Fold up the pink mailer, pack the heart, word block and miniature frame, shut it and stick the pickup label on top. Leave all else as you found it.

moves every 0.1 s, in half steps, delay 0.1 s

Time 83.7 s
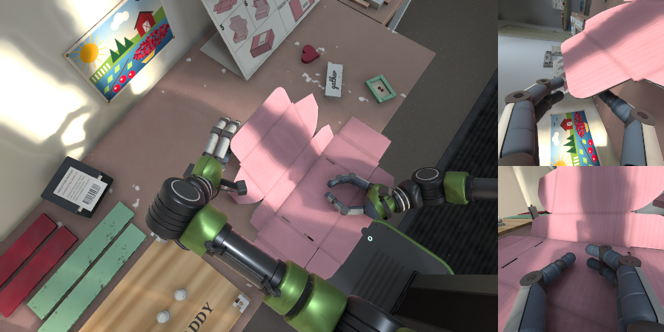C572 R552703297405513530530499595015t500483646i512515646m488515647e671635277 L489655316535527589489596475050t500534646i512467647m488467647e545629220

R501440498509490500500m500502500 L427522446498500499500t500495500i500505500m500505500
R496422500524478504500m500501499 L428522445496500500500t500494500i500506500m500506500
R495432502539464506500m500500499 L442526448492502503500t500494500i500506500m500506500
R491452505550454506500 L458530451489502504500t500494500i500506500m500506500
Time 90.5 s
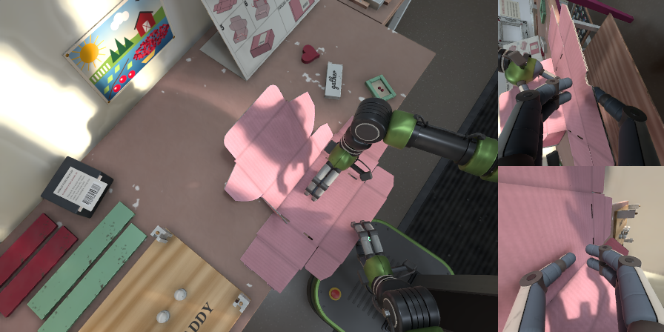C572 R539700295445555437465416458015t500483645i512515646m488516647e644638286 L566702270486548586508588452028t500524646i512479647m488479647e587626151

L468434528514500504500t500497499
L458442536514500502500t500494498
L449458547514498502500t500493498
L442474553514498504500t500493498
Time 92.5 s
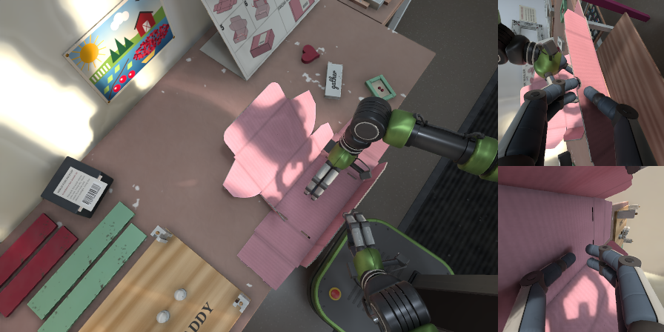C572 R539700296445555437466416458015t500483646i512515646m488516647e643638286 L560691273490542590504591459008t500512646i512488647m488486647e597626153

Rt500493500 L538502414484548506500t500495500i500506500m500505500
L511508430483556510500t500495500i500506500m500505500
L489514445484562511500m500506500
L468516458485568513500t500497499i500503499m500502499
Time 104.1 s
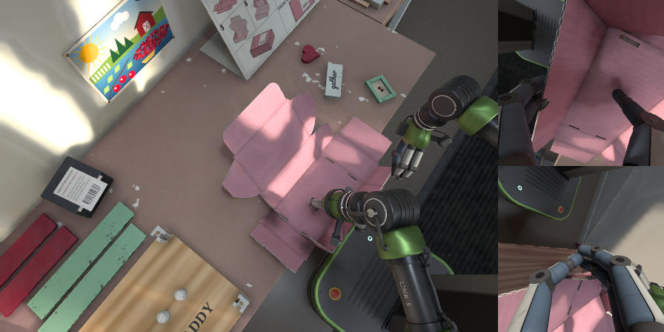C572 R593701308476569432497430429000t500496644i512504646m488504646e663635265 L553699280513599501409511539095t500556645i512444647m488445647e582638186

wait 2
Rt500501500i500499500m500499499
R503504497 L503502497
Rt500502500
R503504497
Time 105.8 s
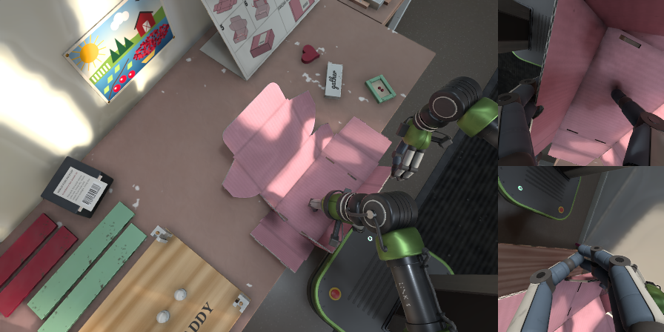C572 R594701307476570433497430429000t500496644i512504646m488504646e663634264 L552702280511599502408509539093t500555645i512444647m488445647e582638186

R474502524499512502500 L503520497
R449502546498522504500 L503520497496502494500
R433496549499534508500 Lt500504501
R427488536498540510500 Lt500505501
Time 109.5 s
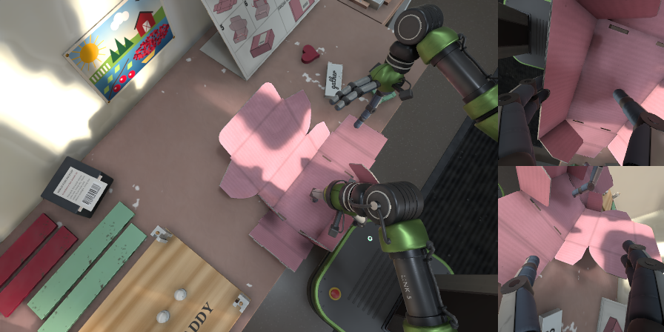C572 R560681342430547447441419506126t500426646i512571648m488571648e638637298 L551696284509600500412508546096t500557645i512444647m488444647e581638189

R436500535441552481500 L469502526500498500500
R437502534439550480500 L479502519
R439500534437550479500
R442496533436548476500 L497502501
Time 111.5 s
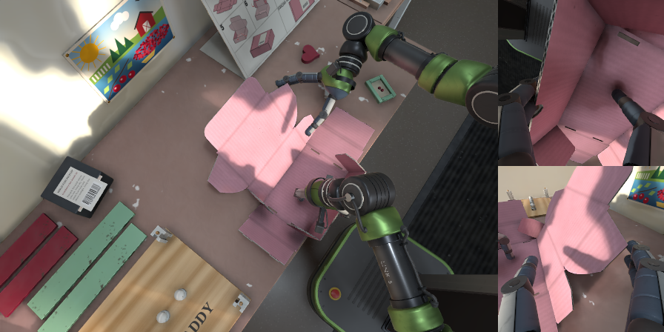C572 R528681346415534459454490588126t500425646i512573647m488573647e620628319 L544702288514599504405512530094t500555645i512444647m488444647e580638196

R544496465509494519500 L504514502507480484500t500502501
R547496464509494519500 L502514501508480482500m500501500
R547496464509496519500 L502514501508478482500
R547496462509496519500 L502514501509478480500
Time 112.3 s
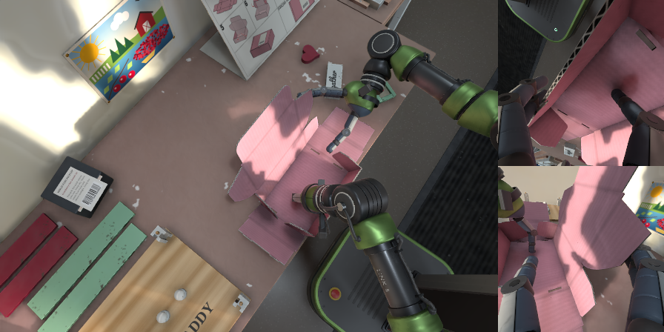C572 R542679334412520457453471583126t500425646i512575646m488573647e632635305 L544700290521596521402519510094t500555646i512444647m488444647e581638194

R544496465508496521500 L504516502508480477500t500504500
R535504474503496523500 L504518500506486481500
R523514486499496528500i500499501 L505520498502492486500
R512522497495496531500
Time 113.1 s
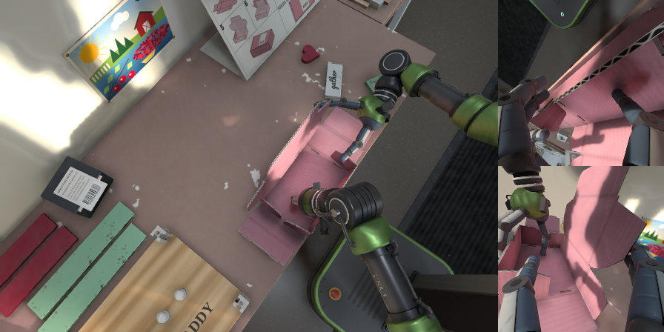C572 R550681329412496454459458581126t500428647i512574647m488573647e635636302 L544699291525593529403526501095t500556646i512444647m488445647e581638193

Rt500494498 L507476488479532513500
Rt500493497 L505466489480532515500t500499500
Rt500493497 L506468487482532516500t500498500
Rt500494497 L504476491488522512500t500497500
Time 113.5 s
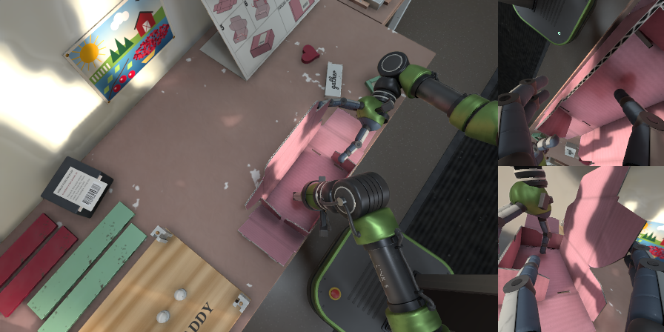C572 R550681329412494454460458582126t500427647i512574647m488573647e635636303 L545696290522597514403520513098t500560646i512444647m488445647e580638195

Rt500494497
hold
Rt500494497
L503502499500502500500
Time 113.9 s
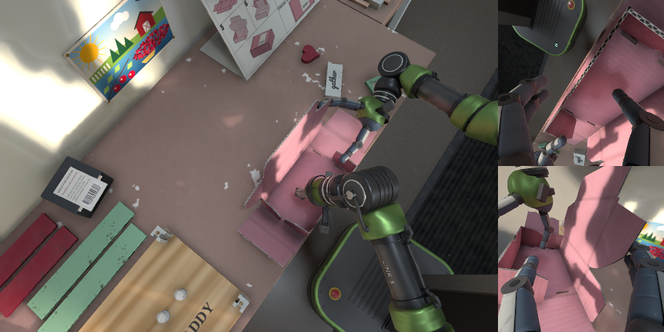C572 R550681329412494454460458582126t500426646i512574647m488573647e635636303 L545693288518598507404516521095t500557646i512444647m488445647e580638196

hold
hold
hold
Ri500500499 L472470468499486488500t500493500i500508500m500508500
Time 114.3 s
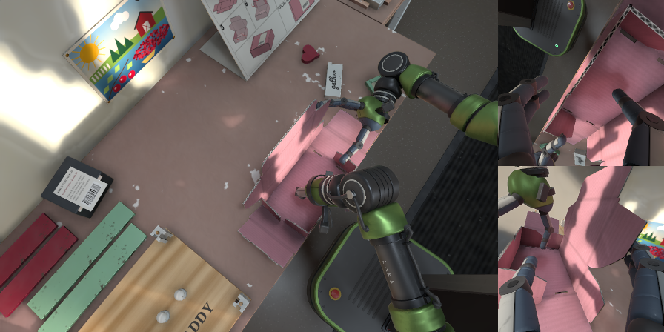C572 R550681329412494454460458582126t500424645i512574647m488573647e635636303 L545693289518598507404516522095t500557646i512444647m488445647e580638196

Rt500496499 L443438436496472474500t500489500i500512500m500512500
L417414411496462463500t500489500i500512500m500512500
Ri500501500 L408408401497456457500t500489500i500512500m500512500
Ri500500501 L404412395499452454500t500489500i500512500m500512500
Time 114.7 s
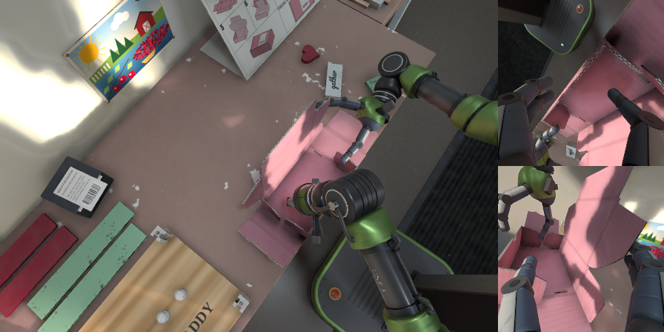C572 R551681329412494454460458582126t500424645i512574646m488573647e635636303 L538686281527596508404527510077t500548646i512454647m488454647e580638196

Rt500497499 L400418390500446450500t500489500i500511500m500506500
Rt500498498 L395432386501442448500t500493499i500506500m500506500
L388452383504440447500t500498500
L385490384508440447500t500493498i500505499m500506499
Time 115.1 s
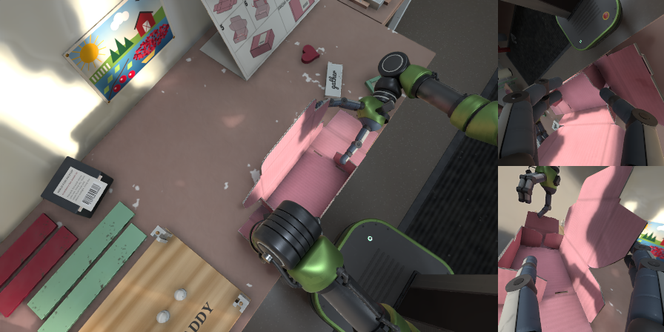C572 R551681329412494454460458582126t500423646i512575646m488573647e635636303 L522672265548585520416551484054t500536646i512466647m488464647e576638200

Rt500498499i500498501 L384530390511440450500t500484497i500513498m500512498
L394574414518442460500t500495499i500504499m500504499
L410606447524446471500t500504501i500497501m500498501
Rt500498499 L447616501527448483500
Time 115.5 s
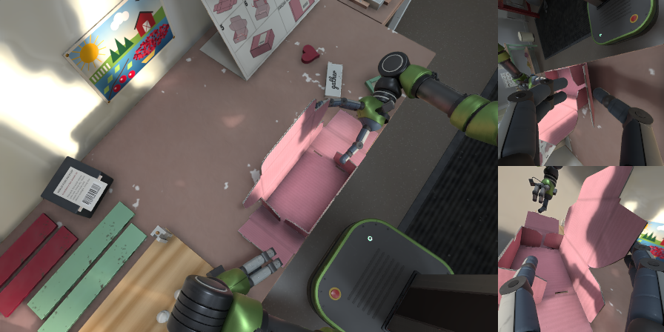C572 R550681329412494454460458582126t500424645i512575646m488573647e635636303 L504673249560568543443574464035t500525644i512474645m488473645e564637202

Ri500497501 L480608546527452492500
L503576554519466497500
L508542536510480502500
hold
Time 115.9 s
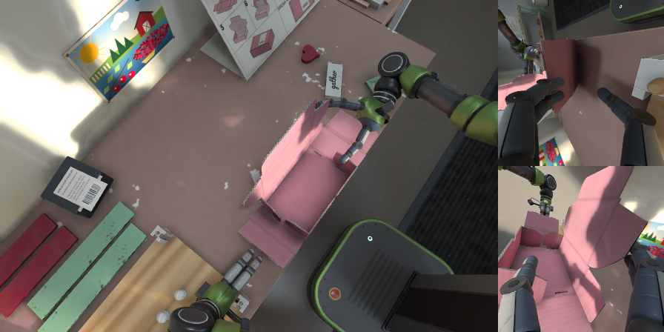C572 R550681329412494454460458582126t500425645i512574647m488573647e635636303 L497690252551555567459583463049t500534645i512467647m488468647e563637201

hold
hold
Rt500498499 L503502499500500500500
R502502496504500502500 L508498508503500499500
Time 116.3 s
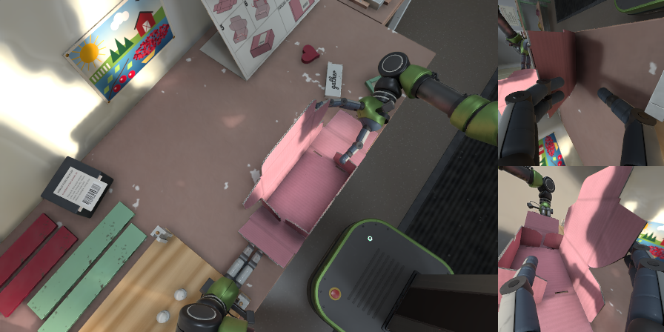C572 R550681329412494454460458582126t500425645i512574647m488573647e635636303 L497692254548554569459583463049t500534645i512467647m488468647e564637200

R503502497505500502500 L515490520508502497500
R503500497509500504500 L526482531512502497500
R504500495508500506500 L530478537515502496500
R504498495510500507500 L535478544514500497500
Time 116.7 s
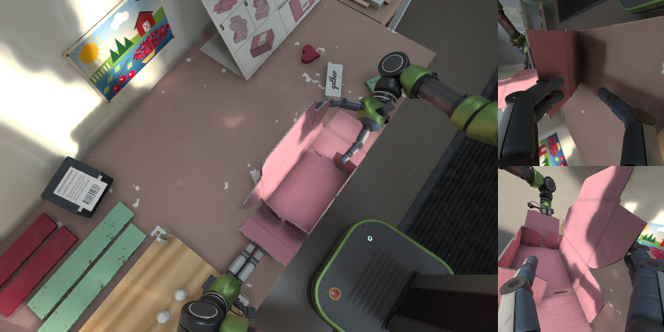C572 R551681329412493454461457581126t500425645i512574647m488573647e636636302 L499690257549551571460585466049t500534645i512467647m488468647e565637200

R504498495510502507500 L539480554512500503500
R503498497510502507500i500499500 L543482561510500507500
L543484562
R503502499505500502500 L539484561507500505500
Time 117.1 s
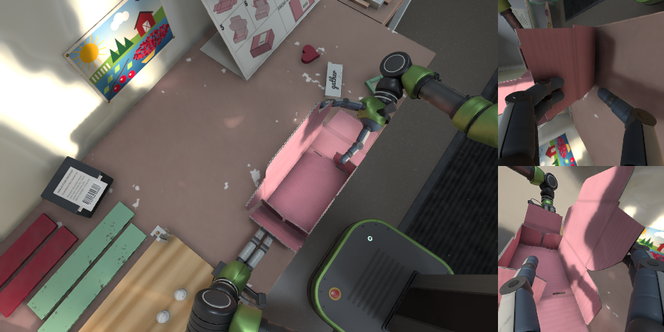C572 R551680328412492454462453580126t500425645i512573647m488573647e636636301 L505687265549547574459587472049t500534645i512467647m488468647e570638200

L537486560505500504500
L539492561497498512500
L541500562482494525500
Ri500501500 L539506554471488537500
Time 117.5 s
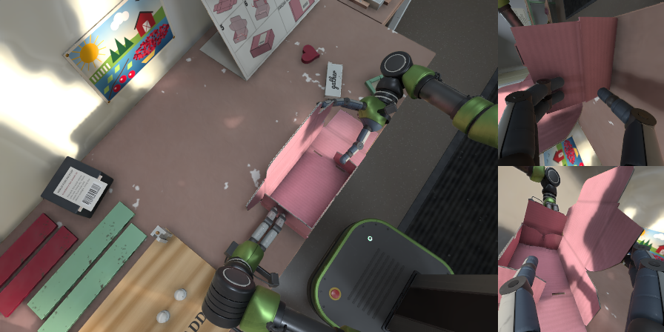C572 R551680328412492453462452579126t500425645i512573647m488573647e637636301 L511684275547547575456586473049t500534645i512467647m488468647e573638200

L531508540459484548500i500499500
Rt500497500 L525508528454480554500
L519508521451480557500
L517514516453478558500i500497500
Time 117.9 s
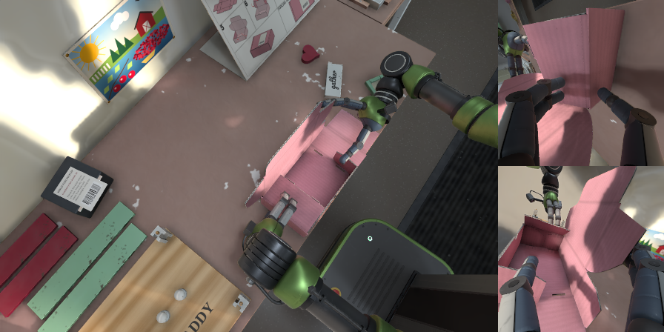C572 R551680329412492453462451579126t500425646i512575646m488573647e636636301 L515686282528570566441567454049t500534645i512468646m488468647e579638197

Rt500498499i500498501 L513522515457476558500
L511532509470480554500
Rt500499498 L508542506489486545500i500499501
L512552499503492538500
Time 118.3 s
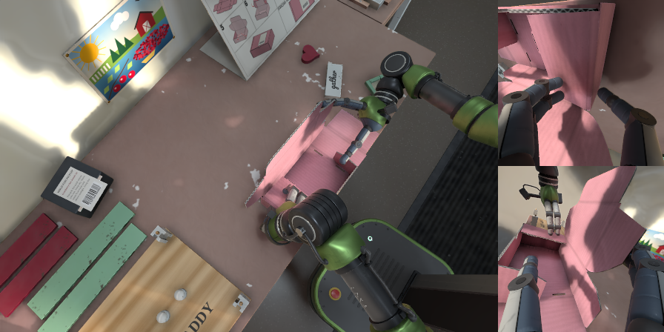C572 R551680329412492453462451579126t500424646i512575646m488573647e636636301 L517689285496588548433533434050t500534645i512465646m488468647e581638195

L517560492511494531500i500501501
L518554488511496525500i500503501
L513538490i500504500
Li500504500
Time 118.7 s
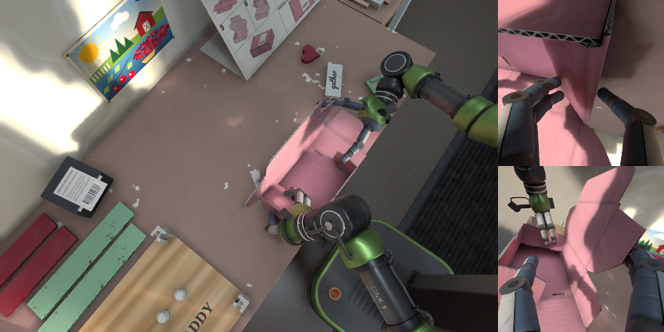C572 R551680329412492453462452579126t500426645i512574647m488573647e636636301 L518696285478584550430522432051t500534645i512464647m488468647e583638189

Li500504500
Li500504500
hold
Rt500497499i500498500
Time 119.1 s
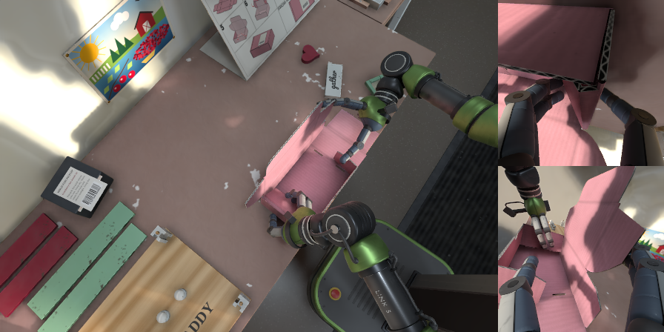C572 R551680329412492453462452579126t500425645i512574647m488573647e636636301 L519698284475582551430521432050t500534645i512466647m488468647e584638188

Lt500499500i500503499m500502500
L499506497497496507500t500495500i500501499m500505499
L496512498491490516500m500505500
L494514499488484523500t500495500m500505500
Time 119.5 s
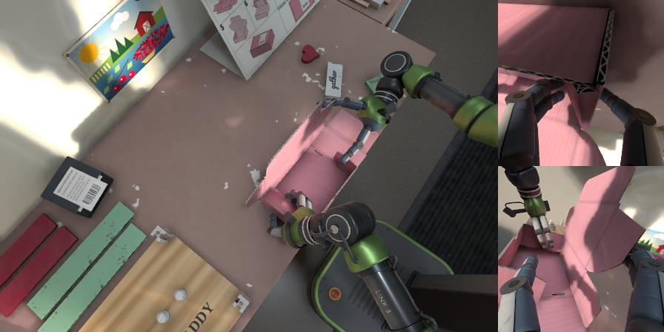C572 R551680329412492453462452579126t500425645i512573647m488573647e636636301 L519699284474582551430520432048t500533645i512467647m488469647e584638188

Ri500500501 L494514499486482527500t500495500i500500501m500505500
Rt500497499 L495510498488484523500t500495500m500505500
Ri500500501 L495506496488488517500t500495500m500501500
L495504496492492509500t500495500m500499500
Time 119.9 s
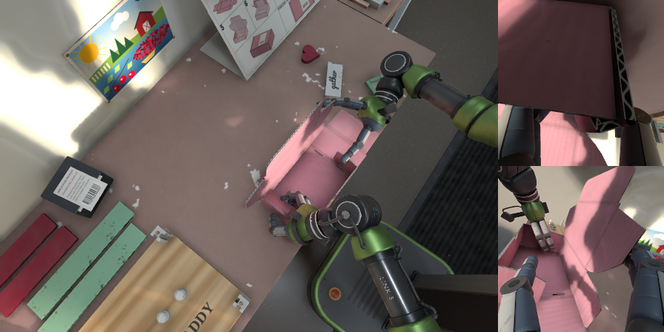C572 R551680329412492453462452579126t500425645i512574647m488573647e636636301 L517700284460581542435506425039t500526645i512466647m488474647e581638191

Ri500499500 L494504493493494506500t500495500i500500499
L494504493t500495500
L494502493t500495500
L497502492t500495500
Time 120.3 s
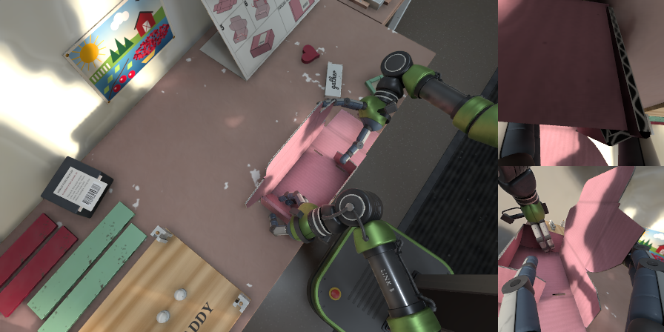C572 R551680329412492453462452579126t500425646i512574647m488573647e636636301 L516701283454581537437500422035t500521645i512465647m488472647e581638193

L497502492t500495500m500501500
Lt500495500i500500501m500501500
Lt500495500i500500501
Lt500495500i500501500
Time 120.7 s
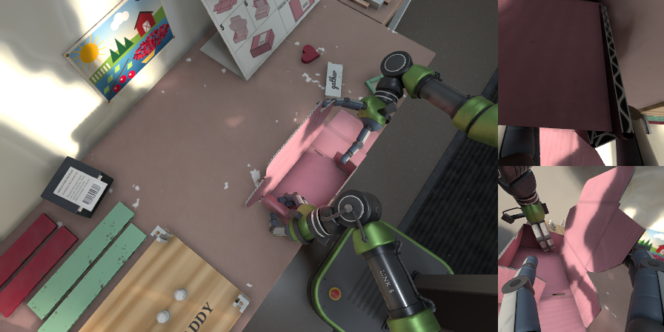C572 R551680329412492453462452579126t500425646i512574647m488573647e636636301 L516701282454581537438500422030t500515645i512465647m488470647e581638193

Lt500495500i500501499
Rt500498499 Lt500494497i500507498m500507498
Lt500484492i500515497m500516496
Lt500476485i500523495m500524493
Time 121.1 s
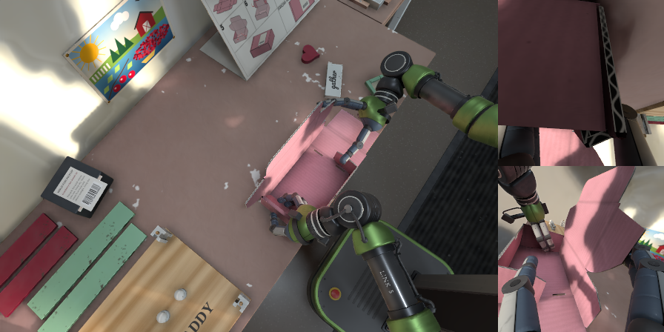C572 R551680329412492453462452579126t500425646i512574647m488573647e636636301 L516701282454581537438500422026t500511646i512465646m488470647e581638193

Lt500476485m500521493
Lt500479488i500515496m500518494
Rt500497498 Lt500482491m500517495
Ri500498501
Li500511496m500517494
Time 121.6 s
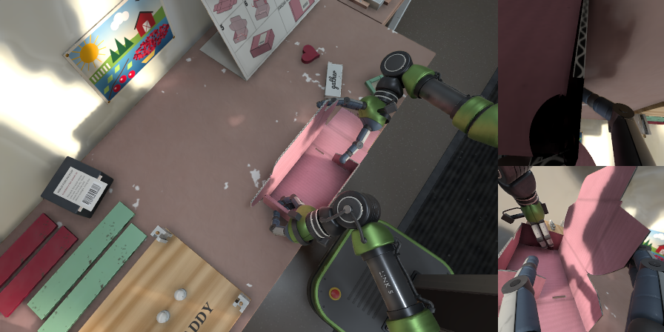C572 R551680329412492453462452579126t500425646i512575646m488573647e636636301 L515701282454581536438500422003t500502641i512481644m488481645e581638193

L502500501500498504500t500484492i500509497m500515495
Ri500497501 L501504503502492516500t500489495i500506499m500511497
L500508504505488528500t500492497i500503499m500509498
L499508506512490533500t500495498i500502499m500507498
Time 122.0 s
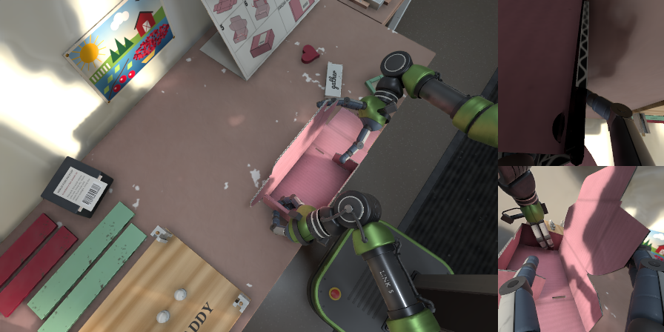C572 R551680329412492453463452579126t500426645i512575646m488573647e636636301 L515701282452580536439498421004t500502642i512480644m488481646e581638193

Rt500495498i500498501 L498510505516494533500t500496499i500501500m500507498
L493512506520498529500t500497499i500499500m500506498
L491516505519500526500t500497499i500499501m500505498
Ri500498501 L491522505517500521500t500494498i500500501m500506499
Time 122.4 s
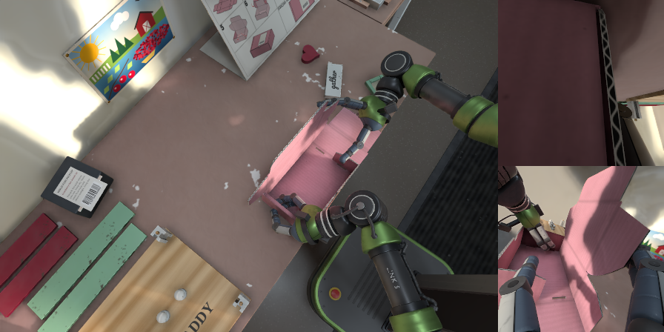C572 R551680329412492454463451579126t500426645i512574647m488573647e636636301 L514701283437568538443493418006t500503644i512480644m488480646e580638194

R500504496 L492528503515498520500
Rt500495498
hold
hold
